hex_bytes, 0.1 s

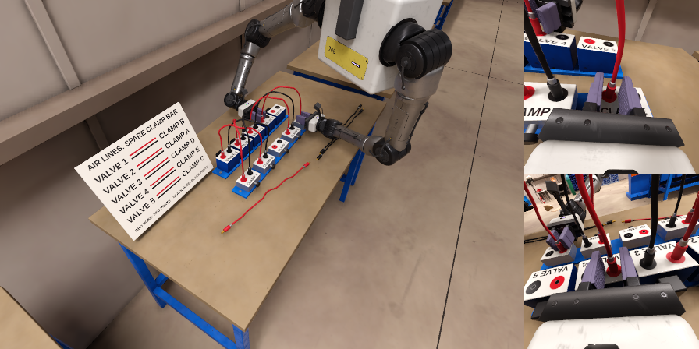R 3 792 1157, 78 9 -62, -62 0 -78, 26. L 199 820 1197, -78 8 63, 63 0 78, 26. Base. Camera 885, 1 71 70, 100 -1 0

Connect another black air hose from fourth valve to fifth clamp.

80A8017AD800800800B8080A8037C0800800800B80800800800
